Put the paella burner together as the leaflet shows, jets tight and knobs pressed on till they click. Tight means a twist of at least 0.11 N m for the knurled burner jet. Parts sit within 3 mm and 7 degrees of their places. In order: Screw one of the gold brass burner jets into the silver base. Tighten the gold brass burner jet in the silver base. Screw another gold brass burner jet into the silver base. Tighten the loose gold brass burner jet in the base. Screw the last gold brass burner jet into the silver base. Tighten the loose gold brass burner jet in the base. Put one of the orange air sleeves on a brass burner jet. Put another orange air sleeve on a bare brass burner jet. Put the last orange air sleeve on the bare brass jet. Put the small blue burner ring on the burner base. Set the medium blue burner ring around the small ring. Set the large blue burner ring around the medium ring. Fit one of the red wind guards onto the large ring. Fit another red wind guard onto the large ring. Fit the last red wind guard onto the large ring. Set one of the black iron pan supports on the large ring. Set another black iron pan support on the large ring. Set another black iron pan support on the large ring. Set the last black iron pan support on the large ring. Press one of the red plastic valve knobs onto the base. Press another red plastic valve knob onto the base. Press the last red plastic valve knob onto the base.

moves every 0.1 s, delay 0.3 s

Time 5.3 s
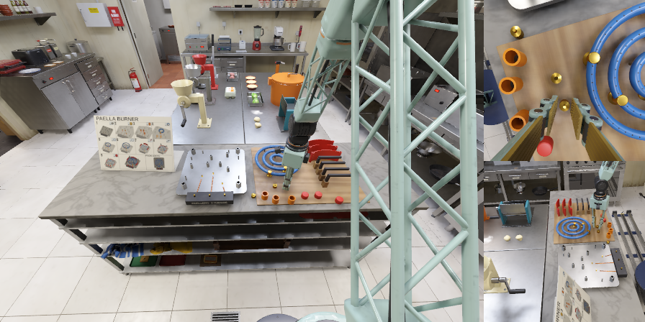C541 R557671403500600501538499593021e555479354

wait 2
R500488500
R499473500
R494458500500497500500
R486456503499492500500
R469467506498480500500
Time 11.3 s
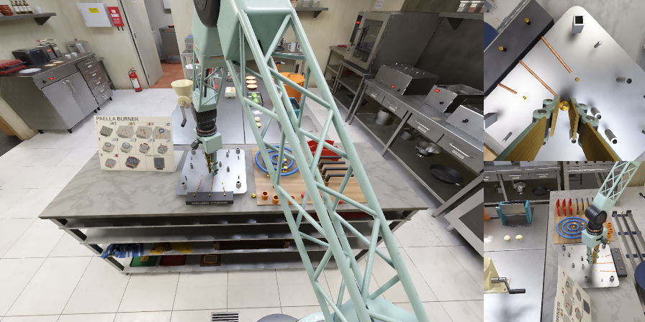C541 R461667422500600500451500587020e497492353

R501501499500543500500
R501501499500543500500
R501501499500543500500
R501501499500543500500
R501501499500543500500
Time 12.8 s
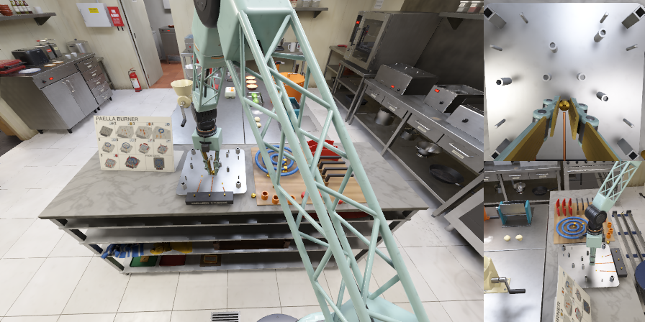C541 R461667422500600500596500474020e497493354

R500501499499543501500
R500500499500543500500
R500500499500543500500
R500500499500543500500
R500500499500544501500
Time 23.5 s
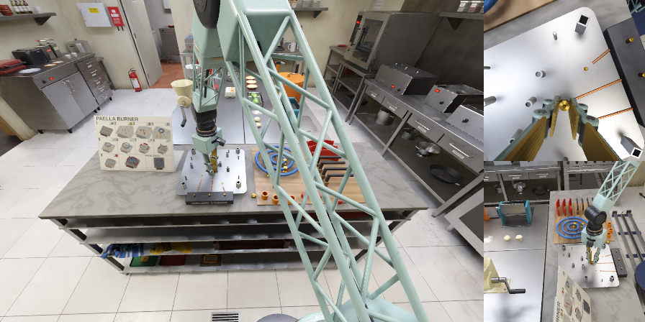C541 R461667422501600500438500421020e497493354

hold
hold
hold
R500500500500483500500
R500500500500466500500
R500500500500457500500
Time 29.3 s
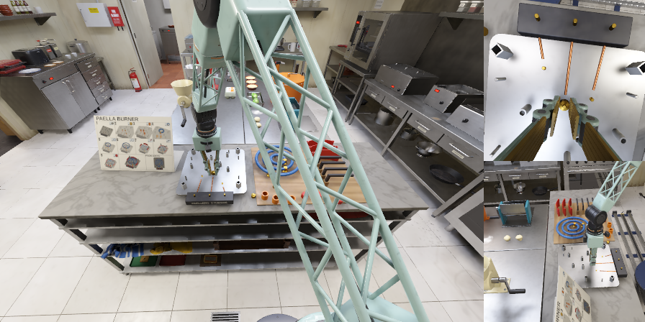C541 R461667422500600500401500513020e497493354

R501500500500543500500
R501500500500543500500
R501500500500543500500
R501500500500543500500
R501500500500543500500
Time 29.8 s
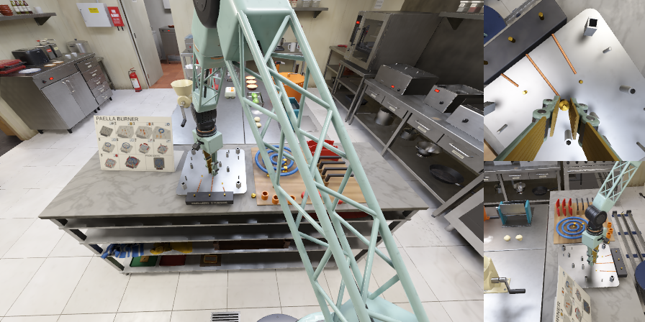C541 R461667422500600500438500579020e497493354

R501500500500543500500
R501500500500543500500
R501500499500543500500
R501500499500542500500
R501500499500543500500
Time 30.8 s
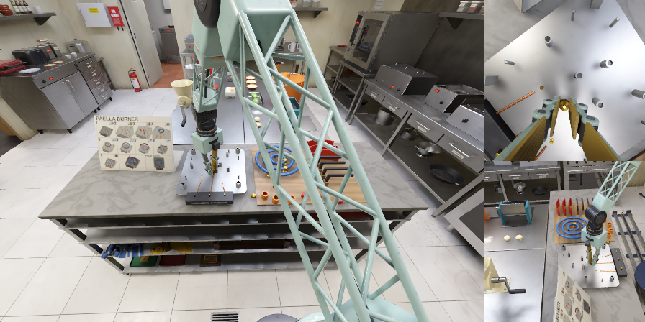C541 R461667422500600500577500564020e497493354

R501499499500543500500
R500499499500543500500
R500499499500543500500
R500499499499543500500
R500499499500543500500
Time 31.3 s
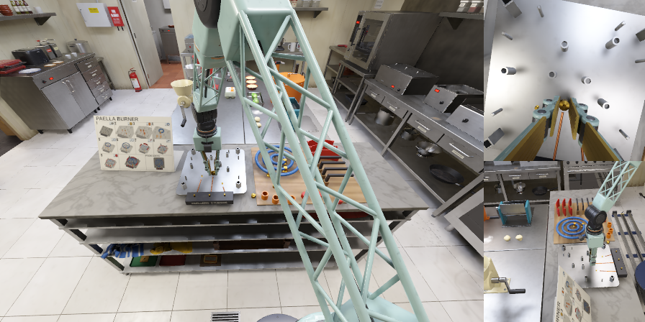C541 R461667422500600501600500492020e497493354

R500499499499543500500
R500499499500543500500
R500499499500542500500
R500499499500542500500
R500499499499543500500
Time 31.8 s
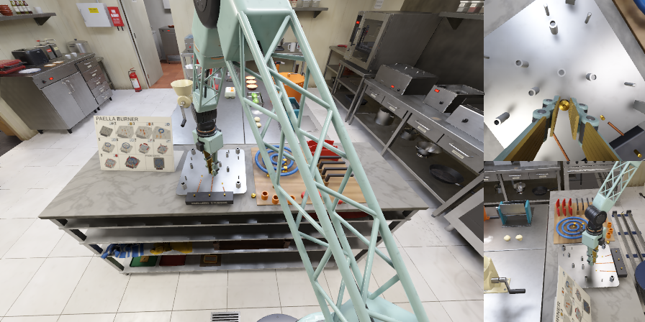C541 R461667422500600500566500425020e497493353

R500499499500543501500
R500499499500542501500
R500499500500543500500
R499499500499543500500
R499499500500543500500
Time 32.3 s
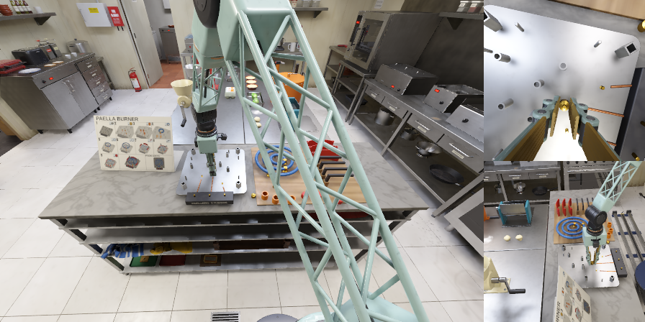C541 R461667422500600500495500400020e497493354

R500499500500543501500
R500499500500537500511
R500499500500522500500
hold
hold
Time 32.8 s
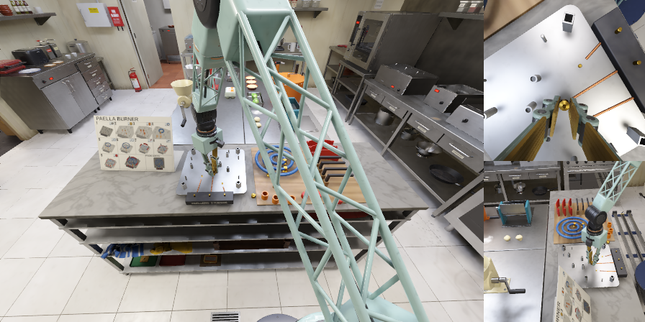C541 R461667422500600500428500430020e497493354

hold
hold
R500500500500483500500
R500500500500466500500
R500500500500456500500
R500500500500456500500
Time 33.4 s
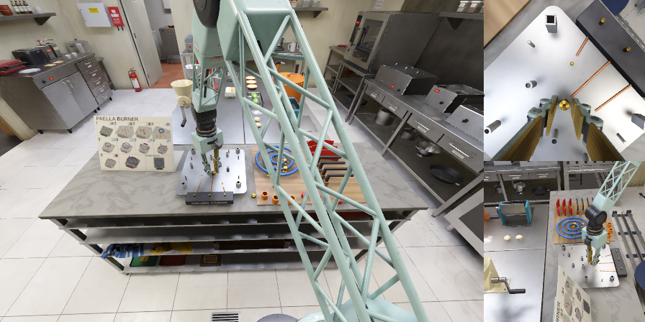C541 R461667422500600500425500434032e497493354

R500500500499457500500
R500500500499457500500
R500500500500457500500
R500500500500456501500
R500500500500456500500
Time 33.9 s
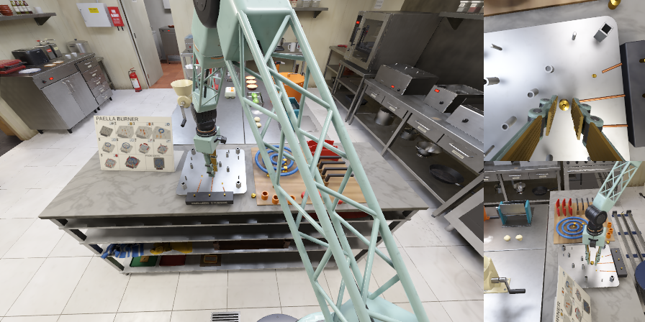C541 R461667422500600500491500400032e497493354

R500500501500457500500
R499500500500457500500
R500499500500457500500
R500500500500457500500
R500500500500457500500
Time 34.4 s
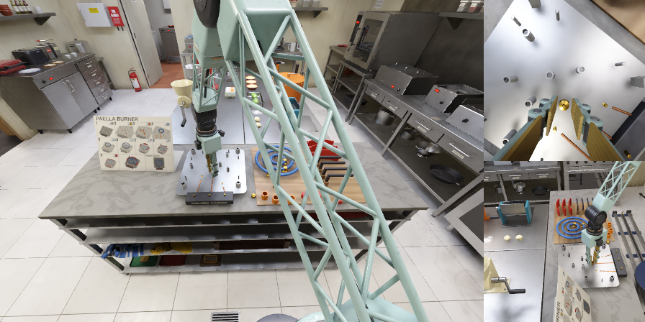C541 R461667422500600500564500423032e497493354

R500500500500460500500
R500501500500474500500
hold
R500500500500499500500
R500500500500500500468
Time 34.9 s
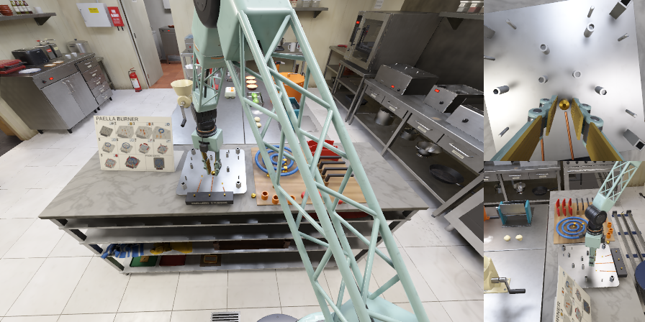C541 R461667422500600500599500487032e497493354

hold
R500500500
hold
hold
hold
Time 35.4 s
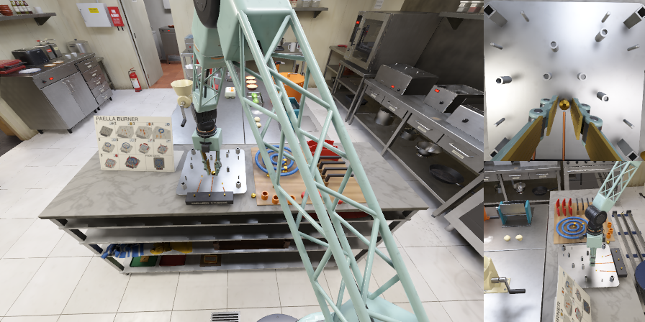C541 R461667422500600500600500491021e497493354

hold
hold
R500499500500517500500
R500499500500534500500
R500499500500542500500
R500499500500542500500
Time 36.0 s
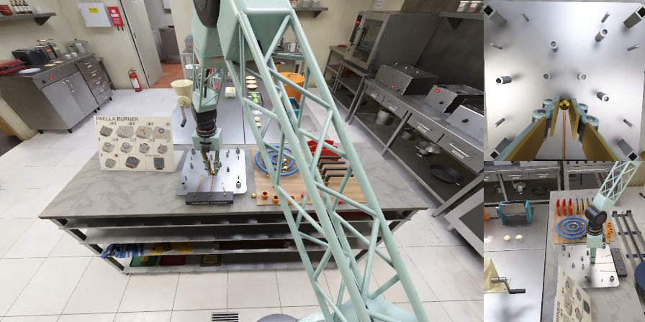C541 R461667422500600500599500483020e497493354

R500499500500542500500
R500499500500542500500
R501499500500542500500
R501499500500541500500
R500499500500541500500
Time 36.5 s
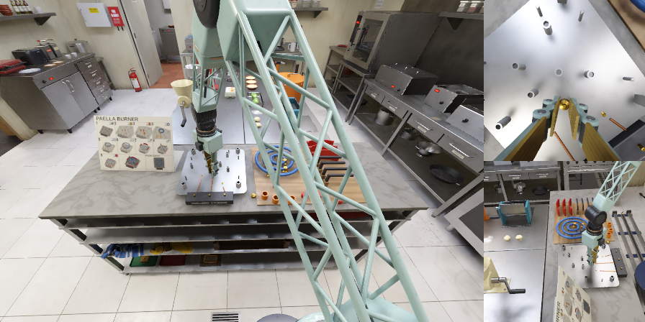C541 R461667422500600500560500420020e497493354

R500499500500542500500
R500499499500542500500
R501499500500542500500
R501499499500542500500
R500499500500542500500
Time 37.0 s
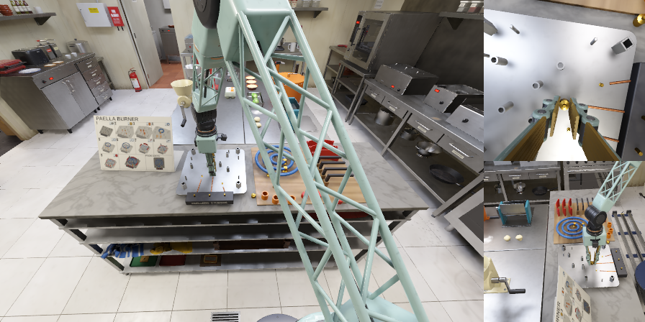C541 R461667422500600500490500401021e497493354

R499499500500542500500
R500499500500535500500
R500499500500520500500
hold
hold
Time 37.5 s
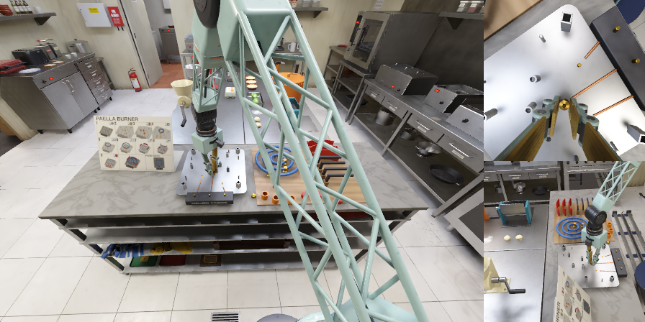C541 R461667422500600500428500431021e497493354

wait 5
R500499500500501500511
hold
hold
hold
hold
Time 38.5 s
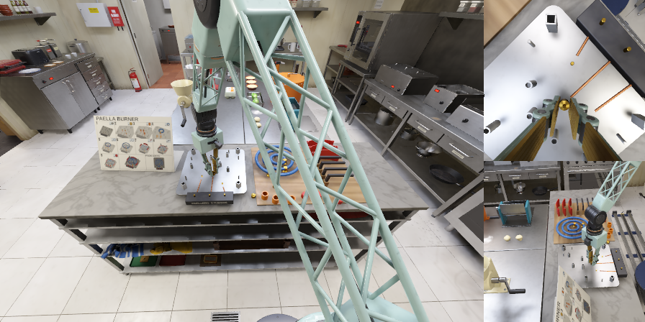C541 R461667422500600500424500435022e497493354

R500500500
R500494500
R500483500
R502470499500499500500
R507460498500497500500
R515461496500489500506
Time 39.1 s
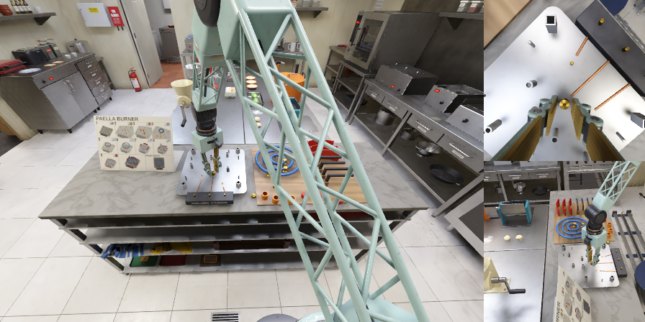C541 R461664422500600500424500435032e497491352

R527474493499475500500
R536490492499465500500
R542499491499462499500
R543500489499462499500
R542500489499463499500
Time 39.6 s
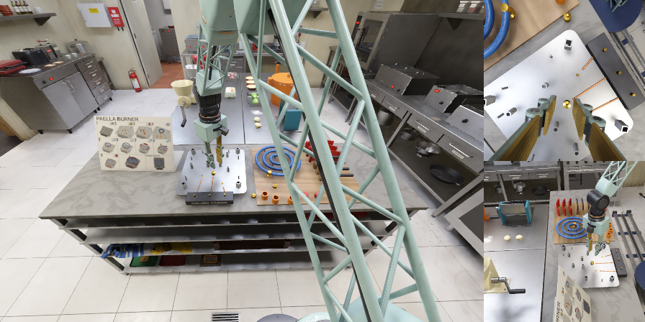C541 R471649419500600501447500415038e507480344

R542500490499463499500
R543500490499463499500
R543499490500463499500
R543500489500463499500
R543500489500463498500
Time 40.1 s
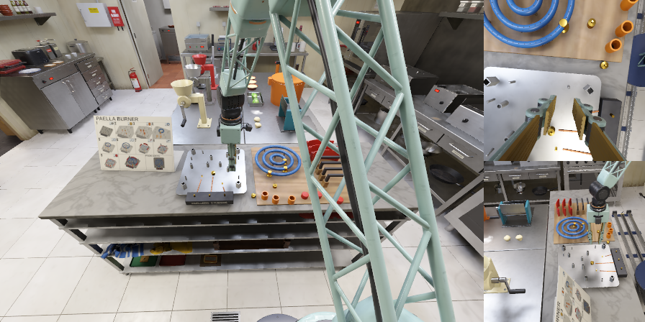C541 R493649414499600500512500401038e519474342

R542500490499464498500
R540500490499464498500
R540499490499465499500
R541499490500465499500
R541499490500465498500
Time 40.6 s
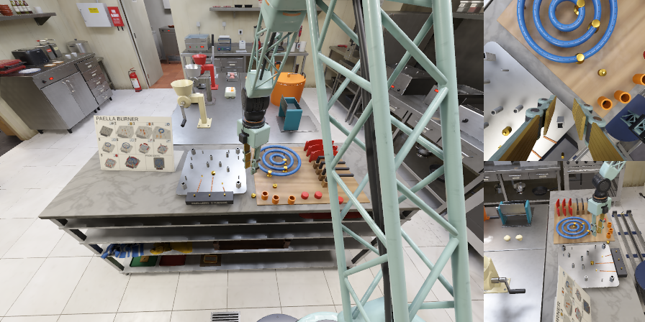C541 R514649409499600500570501429038e531470340

R540500490500464498500
R537503491499466498500
R532509492499470498500
R523518495500478498500
R513527497
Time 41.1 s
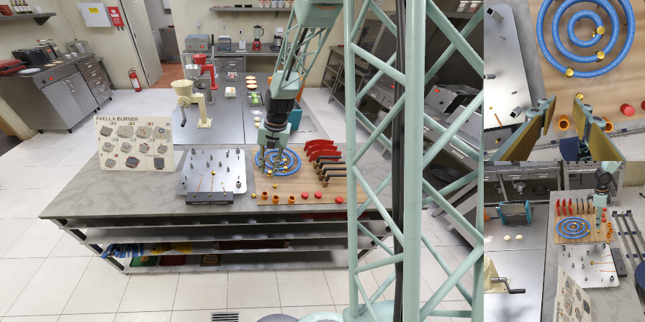C541 R535649404499600500599501484038e543467338

R506530498
R501526500500500499500
R500517500
R500507500
hold
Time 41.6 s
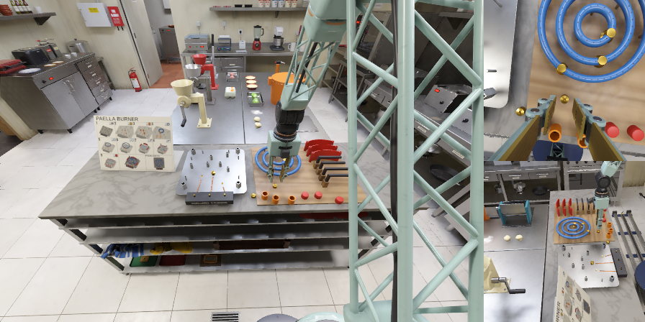C541 R542661403500600500600500504038e546473346

hold
hold
hold
hold
R500501500
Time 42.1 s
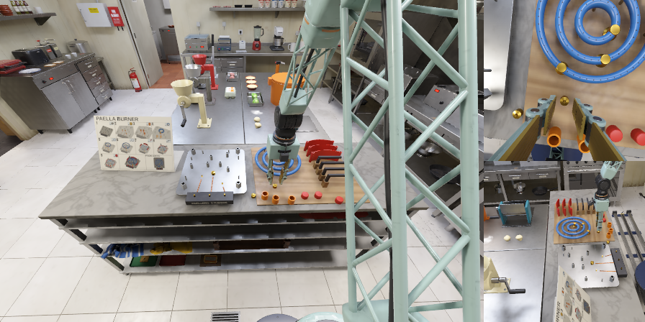C541 R542663403500600500600500504038e546474348

hold
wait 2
R500509500
R501517500499500500500
R501521500
R500516500
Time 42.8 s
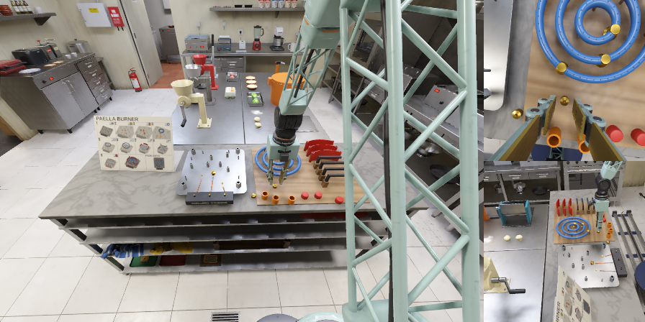C541 R542663403500600500600500504038e546475349

R499509499
R500504500
hold
R500499500501500500462
hold
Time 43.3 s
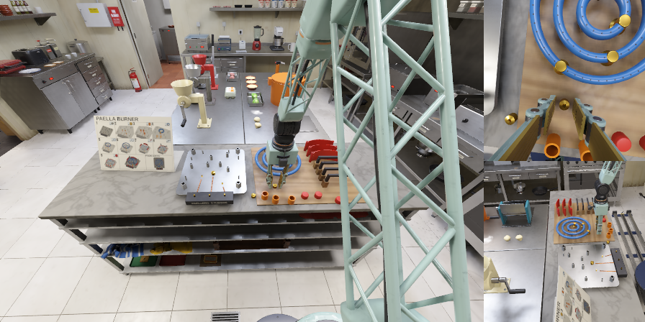C541 R542671403500600499600500504038e545479354

R500500500500500500500
hold
R500500500
hold
hold
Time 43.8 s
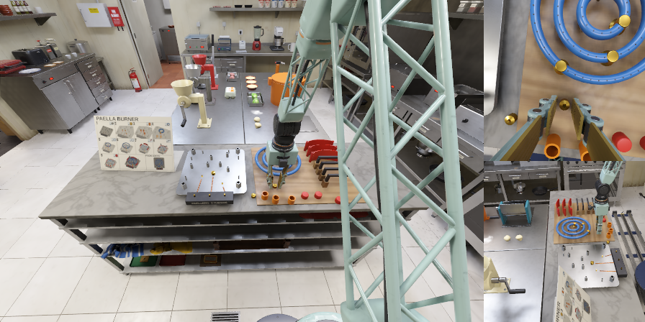C541 R542671403500600500600500504021e545479354

hold
R500488500
R500474500
R499457500
R496451501500498500500
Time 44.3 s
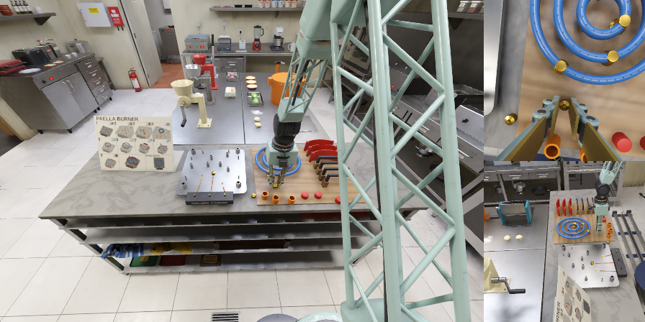C541 R542670402500600500600500504020e546478352

R489459500499487500500
R483474500499475500500
R477491502499466500500
R473497502499462500500
R472499501500460500500
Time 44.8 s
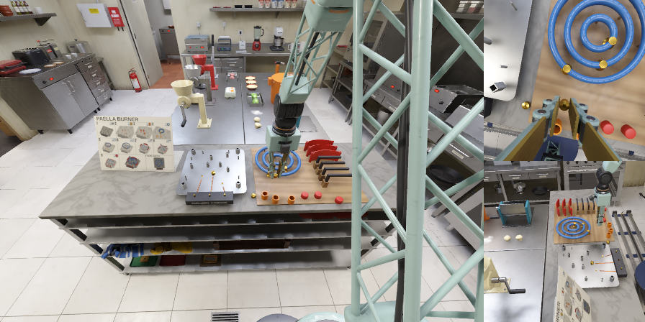C541 R538650403500600501598500521020e544467338

R472500501500460501500
R472499501500460501500
R471500501500460501500
R471500501500460501500
R472500501500461501500
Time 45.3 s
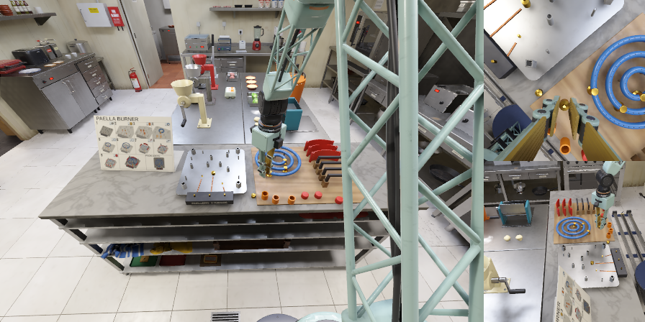C541 R524649403501600500561500579020e536467337

R472500501499461501500
R472500500499461501500
R472500501500460501500
R472499501500460502500
R472499501500461502500
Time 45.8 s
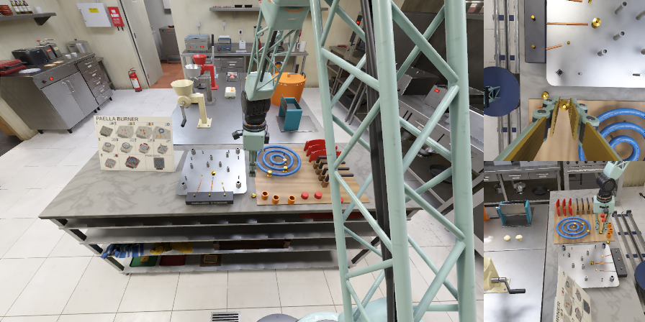C541 R509649403501600499494501600020e527469337

R472499501500461501500
R471500501500460501500
R471500501500460501500
R472500500500460501500
R472499500500460501500
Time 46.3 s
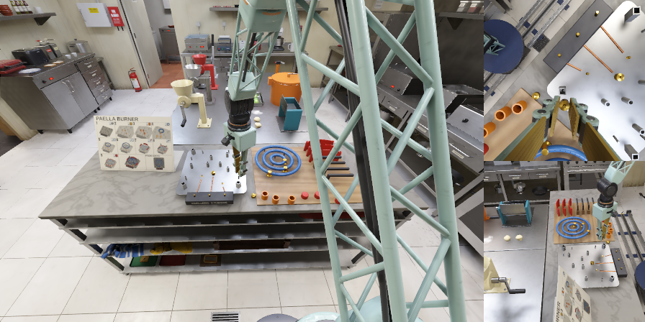C541 R495649404501600500430501571020e519470337

R473500501500461501500
R474502501499461501500
R477506501499465501500
R482511501500471502500
R488522500501483502500
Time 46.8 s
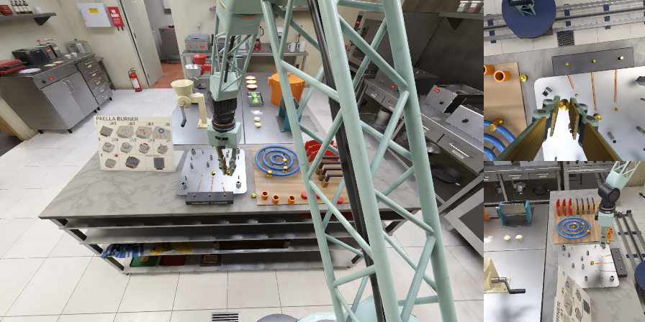C541 R481649404501600500400501508020e511473337

R493530500
R497530500
R499522500
R500510500
hold
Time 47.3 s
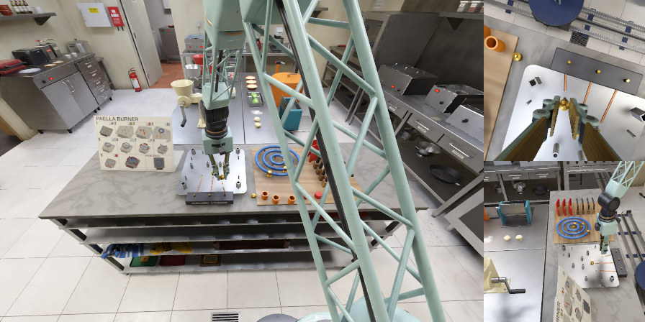C541 R475660404500600499402500480020e505479343

hold
hold
hold
R501502499
R501503499
R500505500
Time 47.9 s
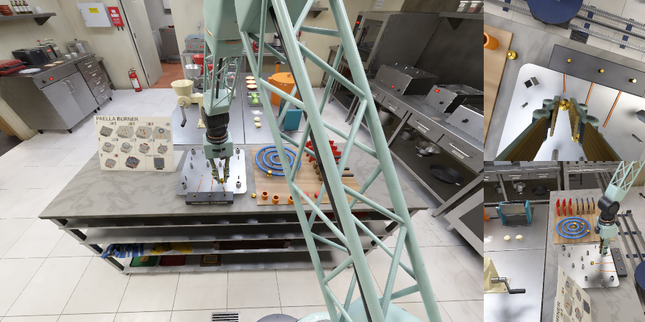C541 R475663404500600500402500481020e504481344

R500505500
R500506500
R500505500
R500505500
R500504500
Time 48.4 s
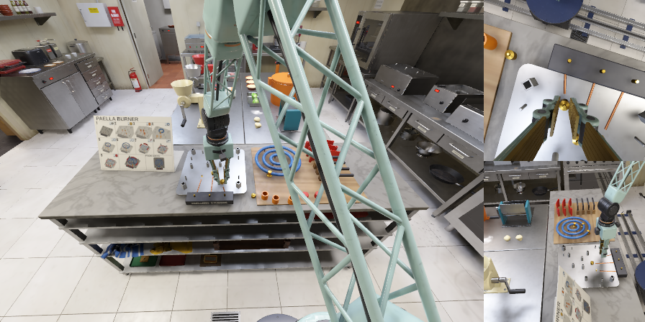C541 R475665404500600500402500481020e504482346

R501503499499500499500
R500503500
R500500500500500500500
hold
hold
